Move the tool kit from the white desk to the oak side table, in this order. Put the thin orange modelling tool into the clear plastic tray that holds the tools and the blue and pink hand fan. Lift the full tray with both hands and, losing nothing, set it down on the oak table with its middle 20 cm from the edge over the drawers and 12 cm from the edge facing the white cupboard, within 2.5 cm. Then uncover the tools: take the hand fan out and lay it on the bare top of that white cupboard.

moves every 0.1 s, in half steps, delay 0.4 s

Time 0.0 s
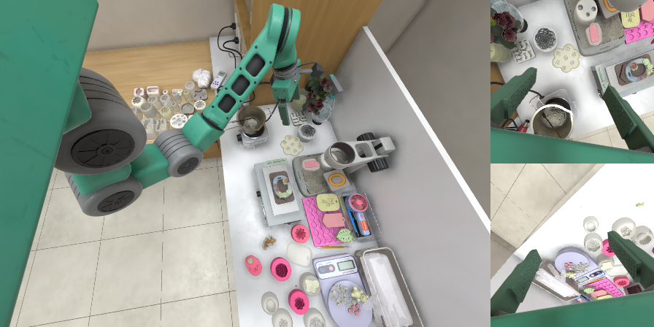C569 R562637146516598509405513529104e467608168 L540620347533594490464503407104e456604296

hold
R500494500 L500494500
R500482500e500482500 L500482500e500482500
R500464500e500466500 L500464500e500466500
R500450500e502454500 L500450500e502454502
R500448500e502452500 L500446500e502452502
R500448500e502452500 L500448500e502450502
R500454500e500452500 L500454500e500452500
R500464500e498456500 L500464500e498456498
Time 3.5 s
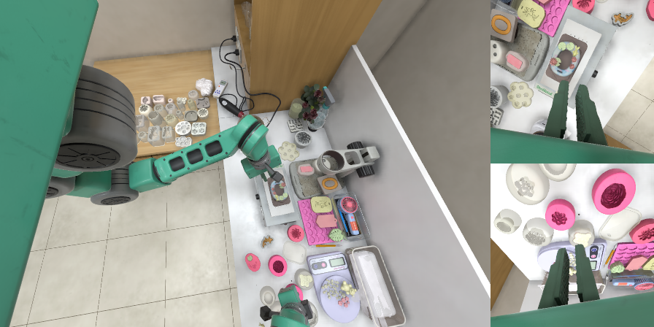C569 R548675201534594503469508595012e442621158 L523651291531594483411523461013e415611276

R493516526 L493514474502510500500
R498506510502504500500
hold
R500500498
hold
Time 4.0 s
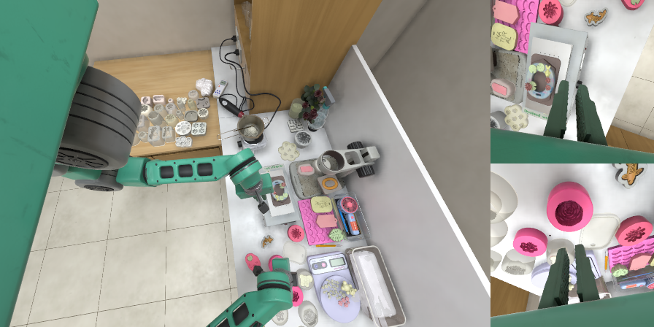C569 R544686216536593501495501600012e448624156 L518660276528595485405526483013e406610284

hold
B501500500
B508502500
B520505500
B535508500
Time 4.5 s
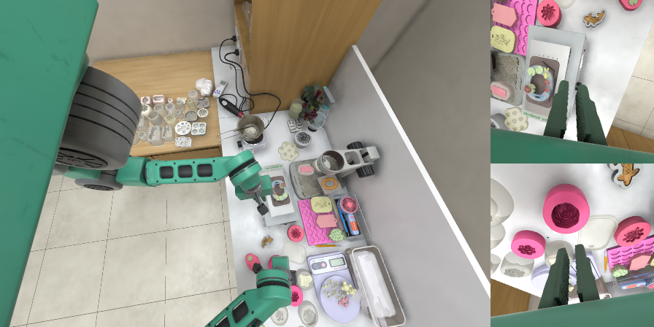C569 R544687217536593501496500600012e449624156 L518660275528595484405526483013e406610284

B547511500
B555513501
B559514501
B558514501
B554513500
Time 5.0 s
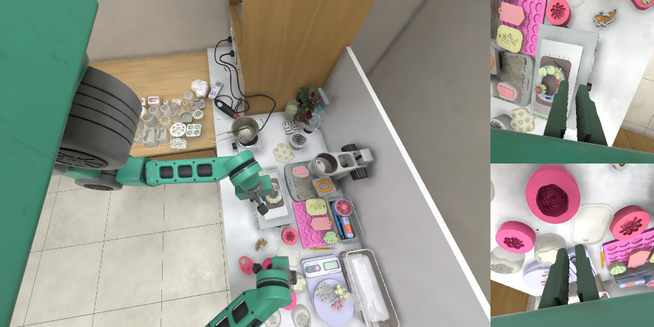C569 R544687216536593501496500600012e446624155 L518660275528595484405526483013e403610283

B546511500
B534508500
B519504500
hold
hold
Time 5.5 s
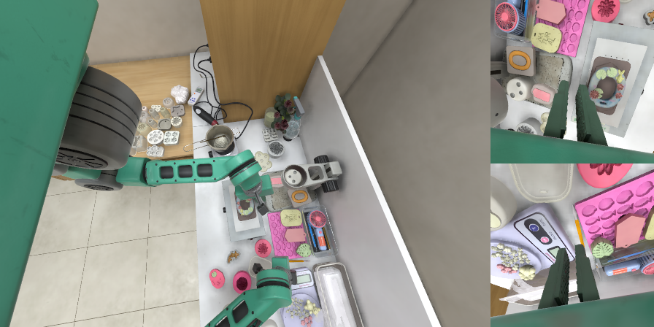C569 R544687217536593501496500600012e446624154 L518660276528594484405526483013e403610283

hold
hold
hold
hold
hold
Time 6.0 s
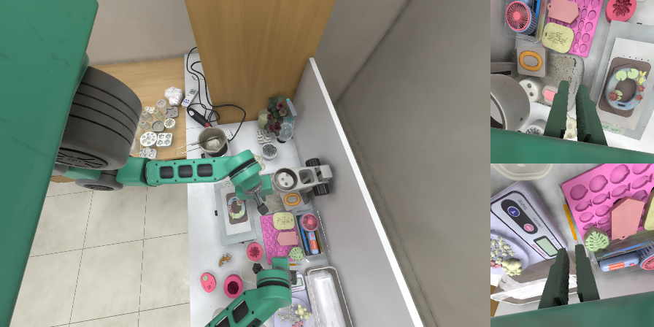C569 R544687216536593501496500600012e449624156 L518660275528595484405525483013e406610284

R512514501500498502500
R524528503500498504500
R536542506500498506500
R542550506500496506500
R540552504500496504500
R528548501500498504500
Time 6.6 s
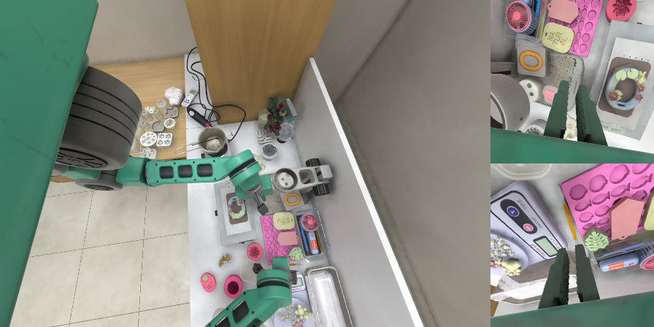C569 R545687217535594501495500600012e449625156 L518660275528595484405526483013e406610284

R514542501500498502500
R504534500
R500526500
R500516500
R500508496
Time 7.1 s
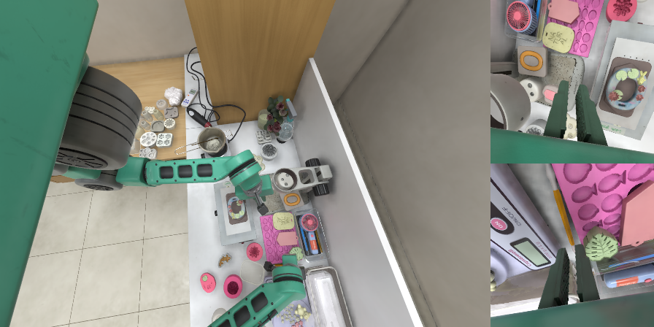C569 R554700217531595502493500600012e457628163 L518660275528595484405526483013e406610284

R500504492
R500502490
R500500492
hold
hold
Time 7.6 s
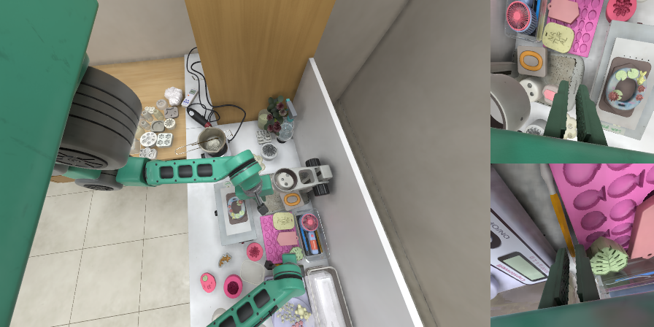C569 R555706217531595502492500600012e458628164 L518660276528595484405526483013e406610284

hold
R500502502
R500508502
R500510502
R498508502
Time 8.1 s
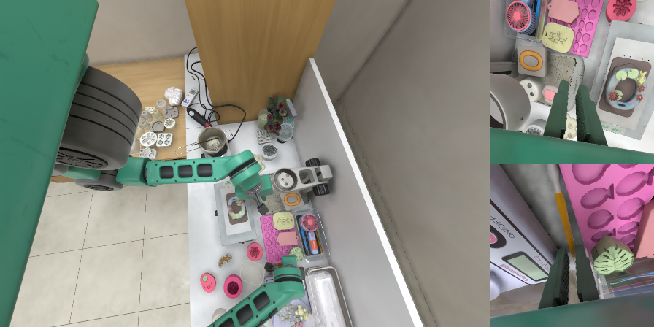C569 R555706216531595502492500600012e457628164 L518660276528595484405526483013e406610284

hold
hold
R500502500500500500489
hold
hold
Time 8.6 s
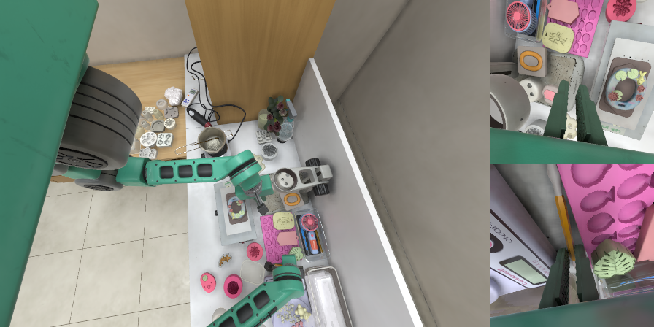C569 R555707216531595502492500600011e457629164 L518660275528595484405526483013e406610284

hold
R500502500
hold
hold
hold
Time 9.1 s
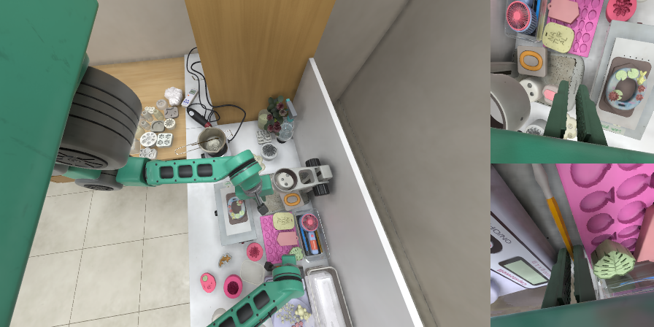C569 R555707216531595502492500600007e457629164 L518660276528595484405526483013e406610284

R500484500
R500464500500502500500
R504442504500506498500
R506434508500514498500
R513436519500526496500
R517444525500536496500
R517454527500540494500
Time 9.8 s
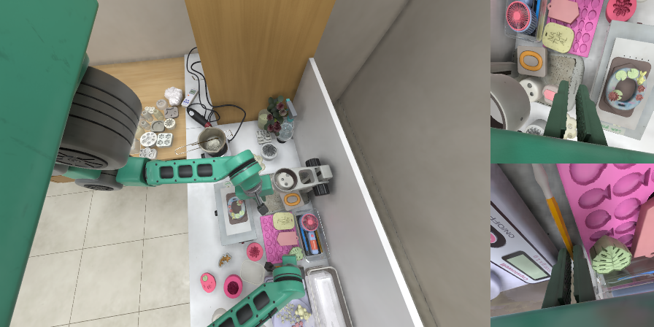C569 R555704216531595502493500600007e457628164 L518660275528595484405526483013e406610284

R515462525500540494500
R515472523500540494500
R513482519500540494500
R513488517500540494500
R509492516500540494500
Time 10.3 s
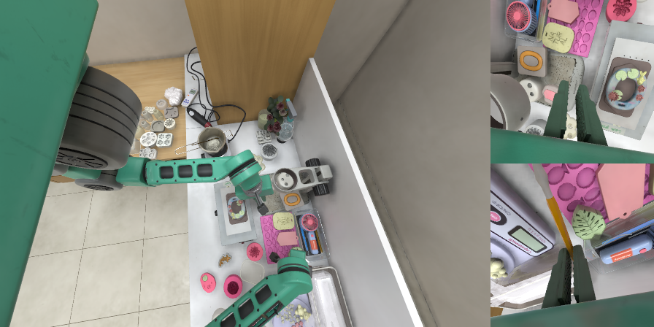C569 R558689221534594495516500599007e461627166 L518660276528595484405526483013e406610284

R509494516500540492500
R509496514500540492500
R509498512500540494500
R509500514500540494500
R509502514500538494500
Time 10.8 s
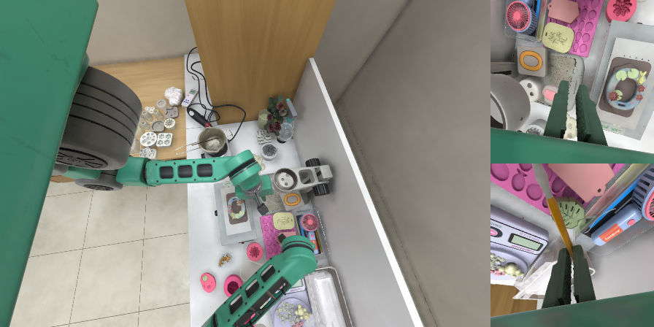C569 R561684225535592483550497587007e469627173 L518660275528595484405526483013e406610284

R507502514500538494500
R507502514500540494500
R507502514500540494500
R507502514500540494500
R507500514500538494500
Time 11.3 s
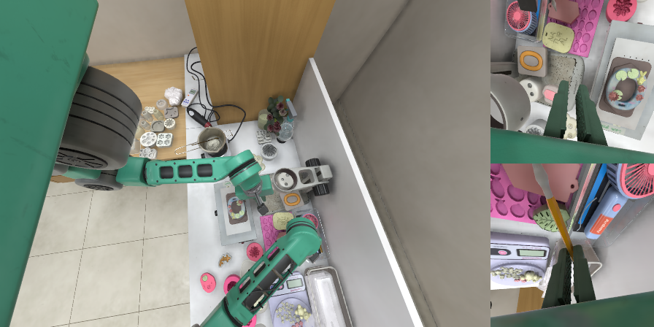C569 R563684229532590471577493564007e476626180 L518660276528595484405526483013e406610284

R505500512500532494500
R504500510500524496500
R500502506500514498500
hold
R500500500
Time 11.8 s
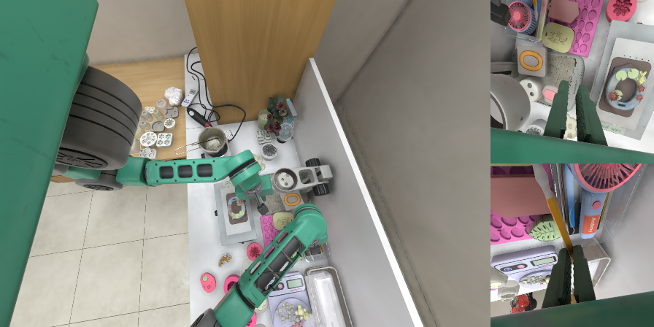C569 R565684233525588460594488533007e484624189 L518660275528595484405526483013e406610284

hold
hold
R502506500500502500500
R500514498
R500522498
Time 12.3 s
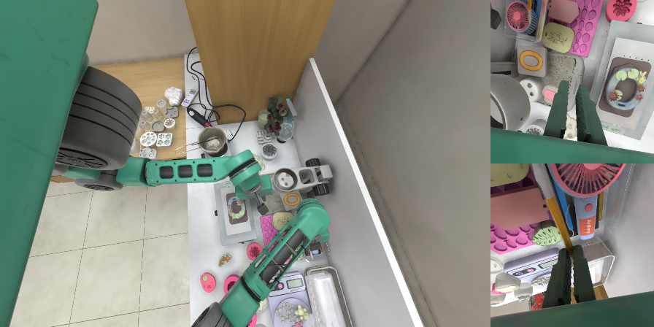C569 R566685234522588458597487522007e487622192 L518660275528595484405526483013e406610284

R500524500
R500526500
R500524500502500498500
R500520500
R498516500500500500510
R500506502500500500506
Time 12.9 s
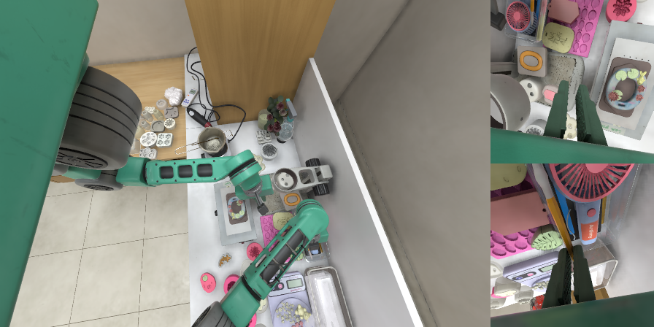C569 R566688234522588457597487521007e487623193 L518660275528595484405526483013e406610284

hold
hold
hold
hold
hold
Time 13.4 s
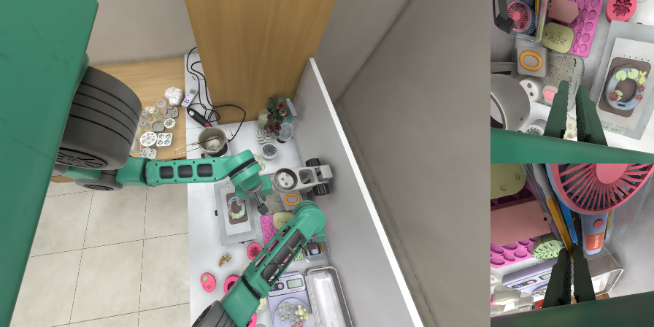C569 R566693234522588458597486521007e488623193 L518660276528595484405526483013e406610284

hold
R500488498508498502500 L510506494502500502500
R498478498518498507500e493502488 L525512489504500504500e537532512
R498482490528498509500e480508461 L547524478506498508500e569554515
R499492484536498510500e474516451 L563532471508498510500
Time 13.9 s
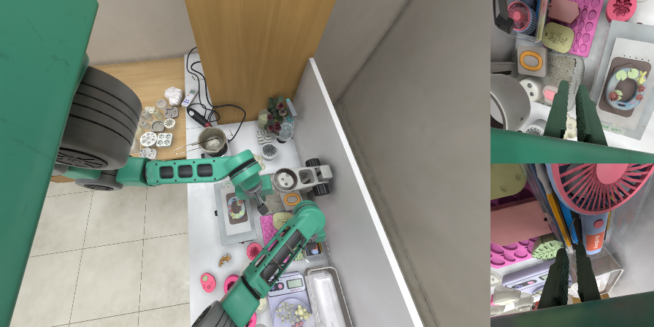C569 R566693234522588458597486521013e487623193 L518660276528595484405526483013e406610284

R497500480539498512500e482512467 L570536467507498512500e602552509
R497500482539498512500e474514455 L568534467507498512500e562528503
R497502482537498512500e483508473 L567534471508498510500e594524495
R495502482538498510500e474514463 L563536475507500512500e556512495
R497502484536498510500 L567540479506500510500
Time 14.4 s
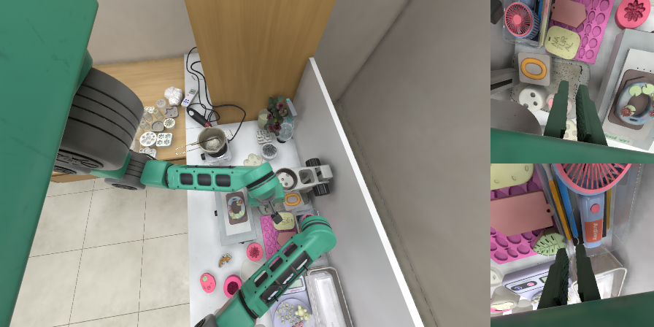C569 R565689232517596478597488520013e483624186 L528665271522597488404520483013e418617287

R497502488532498510500 L565548485506498510500
R498504494524500507500 L564554497506498508500
R500504500518500505500 L556558505506500506500
R498504502514500505500 L544552508
R498504502510500504500 L532542508502500502500
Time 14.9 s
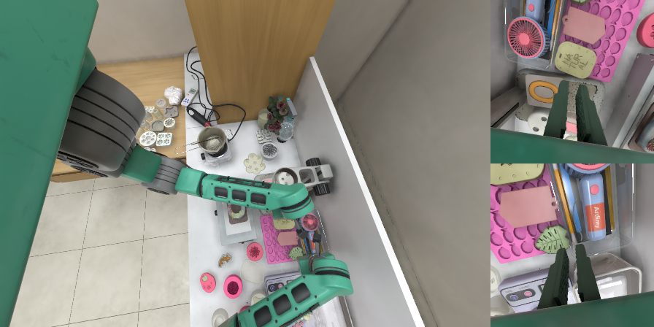C569 R564689228508599510598490518013e477627176 L545675264513599494402512483013e442622285

L518522507
L506508504
hold
hold
hold
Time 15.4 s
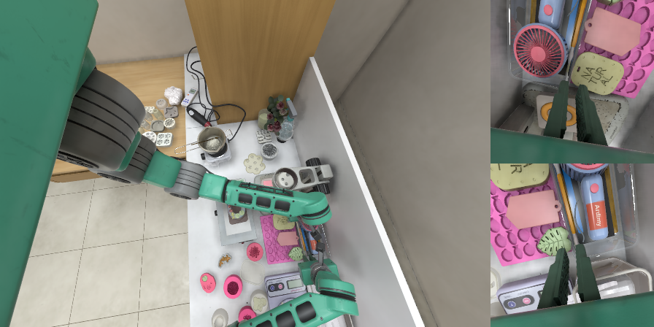C569 R564690227504597523598492517013e475628174 L557687264508600498402507483013e458623282

R502504502 L502508500
R500510504 L502518500
R500518504 L502526500
R498522504 L502528498
R500522506 L502532498
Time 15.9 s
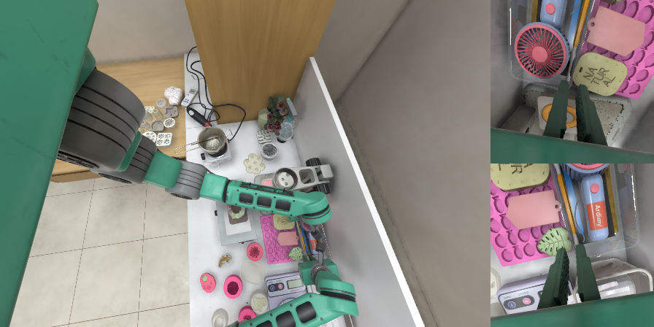C569 R564690227504597523598492517013e475628174 L557687265509600498402508483013e458623282

R500520506 L502534498
R500518506 L504528500
R500514504500502498500 L502520500
L500510500
R500502500 L500504500
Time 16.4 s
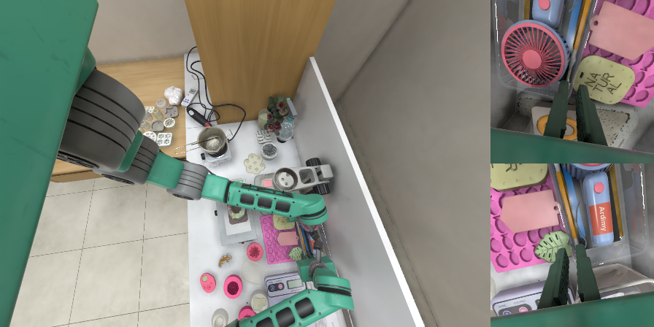C569 R564695229503597523598492517013e476628174 L557695265508600498402508483013e459624282

hold
R500500500500500500487 L500500500500500500487
R500500500
hold
hold
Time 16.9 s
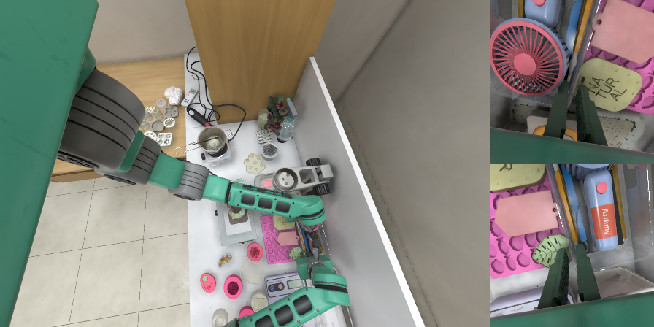C569 R564697229504597523598492517013e476629174 L558698264508600498402508483013e460624282

hold
hold
hold
L500500500
hold
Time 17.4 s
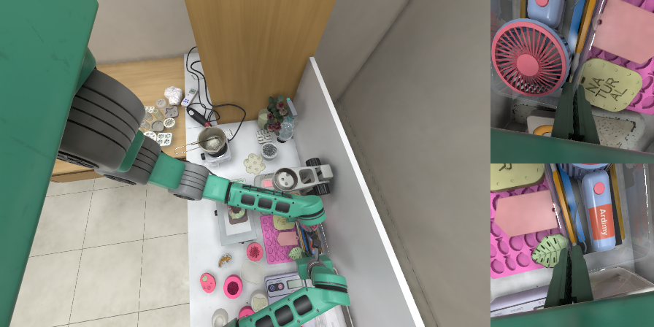C569 R564697229504597523598492517003e476629174 L558698264509600498402508483003e460624282

hold
R500490500502500498500 L500490500500500498500
R500476500502500496500 L500476500500500496500
R500456500 L500456500500500494500
R500438500500500496500 L500440500
R500424500 L500424500
R496416498 L494414500
R482408495 L482408497
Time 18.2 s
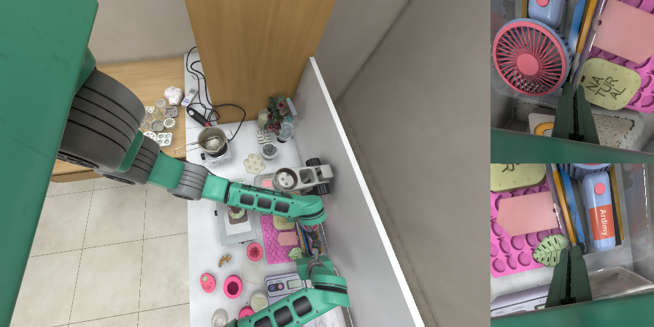C569 R564695229505597524598490517003e475629174 L558696264510600498402509483002e459624282

R466406492 L464406492500502500500
R446414489 L446414489
R433426487500500500500 L432424489500500500500
R421444484 L421444486
R417462484 L415462484
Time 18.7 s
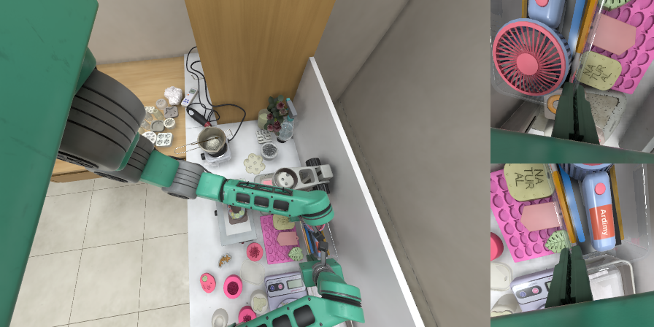C569 R562676229507597524598488517003e473627173 L556677264512599498402511482002e456622283

R425476484 L423476486
R442486489 L442484489
R470492493 L470492495
hold
hold
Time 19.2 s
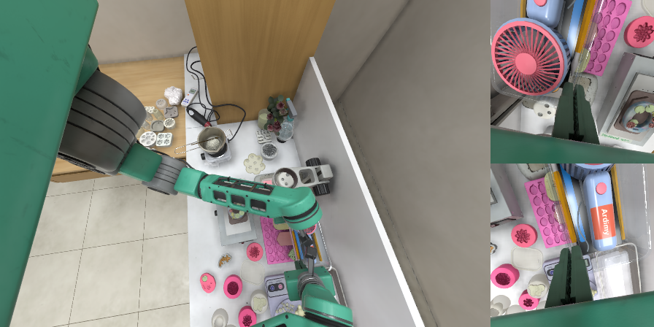C569 R545659226508597524598488517003e461625167 L539660261513599499402512482002e442619285

R502500500
hold
B497500501
B490501505
B481503510
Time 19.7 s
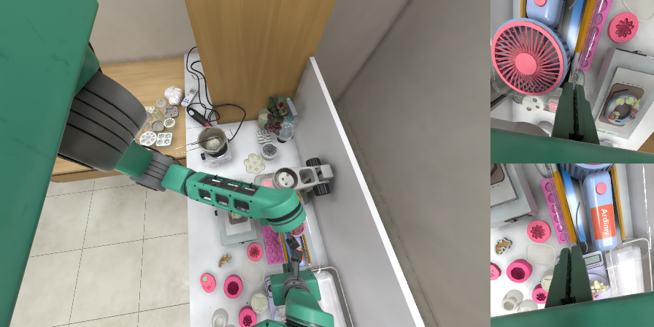C569 R537657225507597524598488517003e455624163 L531658260512599498402511483002e435618287

B471505515
B461507520
B452508524
B446509528
B440509531
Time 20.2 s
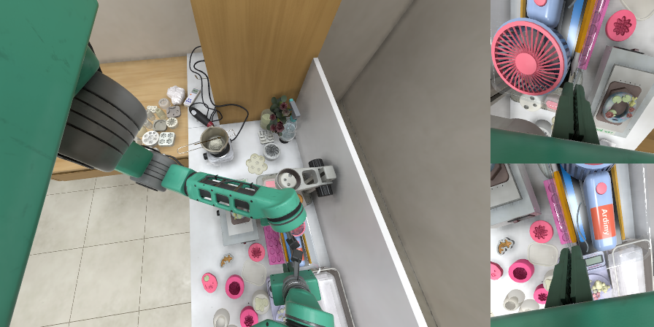C569 R537657225507597524598488517003e455624163 L531658260512599498402511483002e435619287

B436510533
B433510534
B431510536
B431510536
B434510534
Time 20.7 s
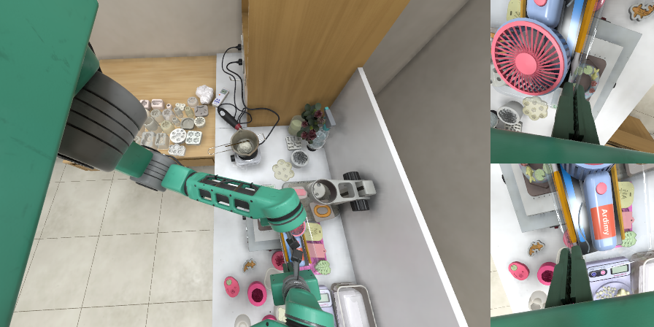C569 R537657225507597524598489517003e455624163 L531658260512599498402511483002e435619287

B437510532
B443509530
B448508527
B457507523
B465505518
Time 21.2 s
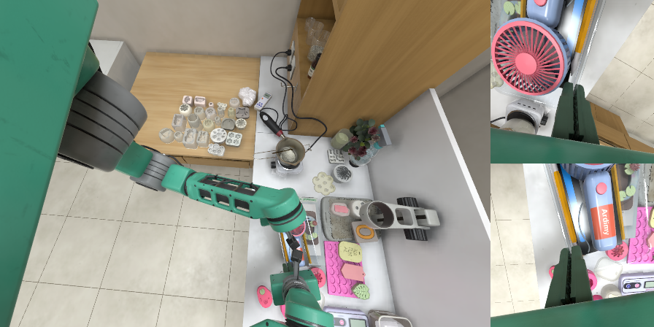C569 R537657225507597524598489517003e455624163 L531658260512599498402511483002e436618287

B475504513
B484503508
B494502504
B500503505
B502508512
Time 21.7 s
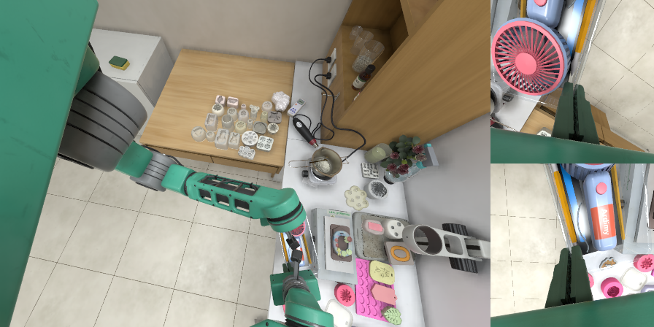C569 R537657225507597524598489517003e455624163 L531658260512599498402511483002e436618287

B501515521
B501521530
B502527538
B502532546
B502536553
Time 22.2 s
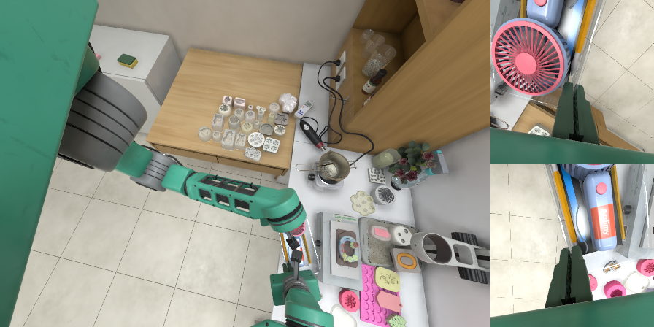C569 R537657224507597524598488517003e455624163 L531658260512599498402511483002e435618288

B502541560
B503545566
B503549570
B503552575
B502554579
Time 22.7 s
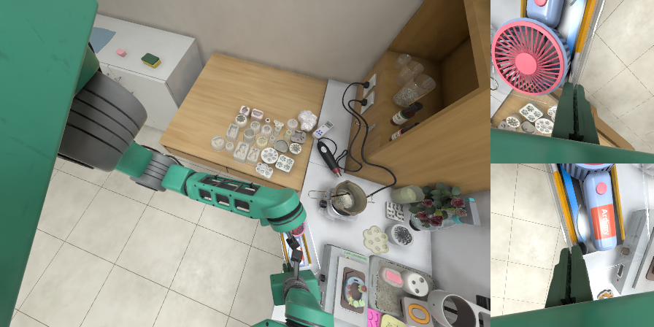C569 R537657225507597524598488517003e455624163 L531658260512599498402511483002e435619287

B502556581
B502557583
B503558584
B503558583
B502558583
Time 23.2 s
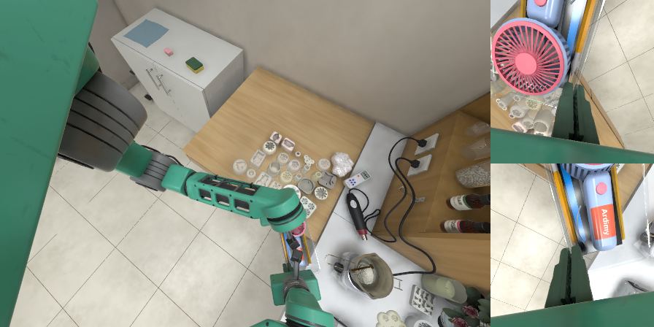C569 R537657225507597524598488517003e455624163 L531658260512599498402511483002e435619287

B502556582
B502553579
B503551575
B503548570
B503546566
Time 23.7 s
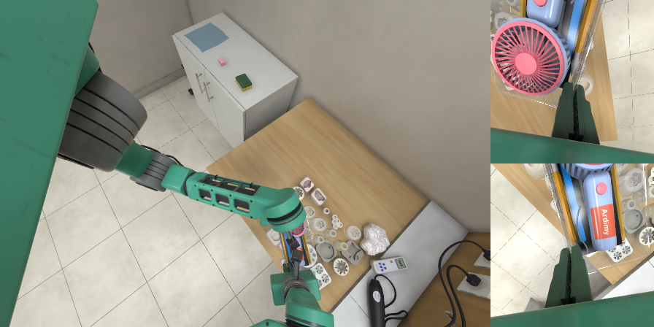C569 R537657225507597524598488517003e455624163 L531658260512599498402511483002e435619287

B502541559
B502537553
B503532546
B503526539
B502521531
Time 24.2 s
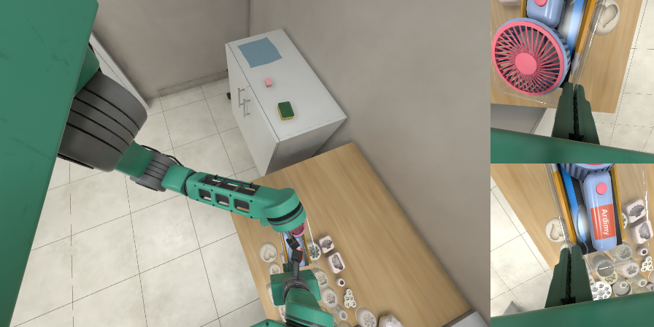C569 R537657225507597524598488517003e455624163 L531658260512599498402511483002e435619287

B501515522
B501509513
hold
hold
hold
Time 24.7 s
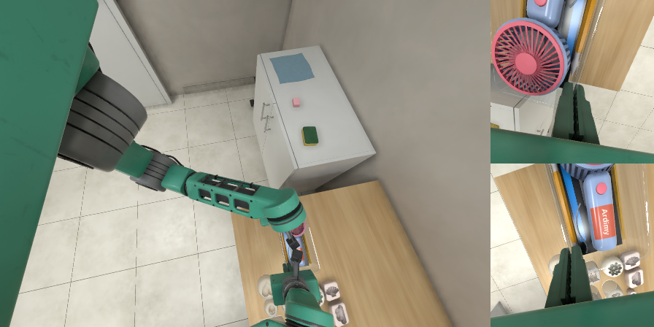C569 R537657225507597524598488517003e455624163 L531658260512599498402511483002e435619287

hold
hold
hold
R500504500 L500504500
R498526502 L496524502
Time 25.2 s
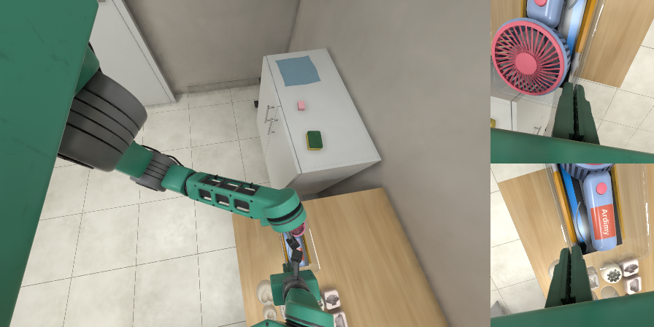C569 R537657225507597524598488517003e455624163 L531658260512599498402511483002e436618288

R496552506500498500500 L492550506500498500500
R492580508 L488580507
R490598509500498500500 L488598509500498498500
R489606511500498498500 L486606509500498498500
R490604509500496498500 L486604509500496498500
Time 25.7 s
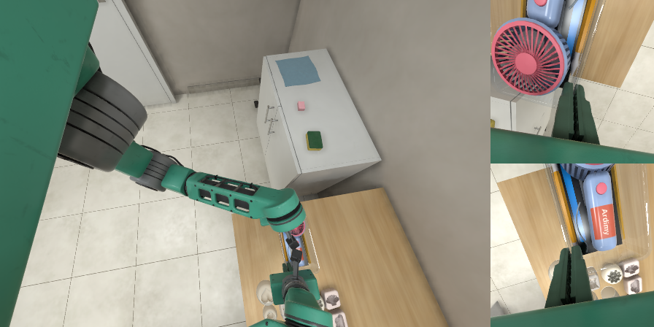C569 R537659225507597524598489517003e454625163 L531660260512599498402511483002e435619288

R494598508 L490598508
R496586506 L494584506
R500564502 L498564502
R500546500 L500546500
R502524498 L502524500
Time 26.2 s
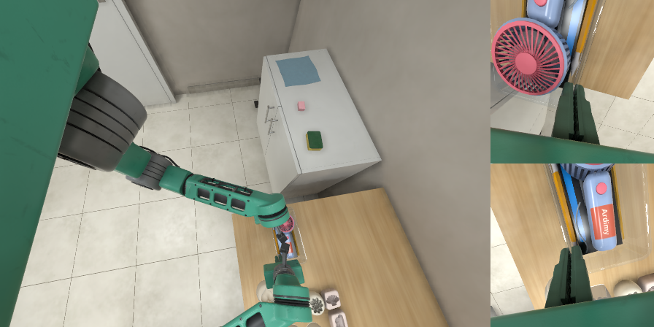C569 R534683227506597524597489520003e452627160 L527684262511599498403511480002e429623289

R502508500 L500508500
hold
R500500500 L500500500
hold
R500502500 L502500500
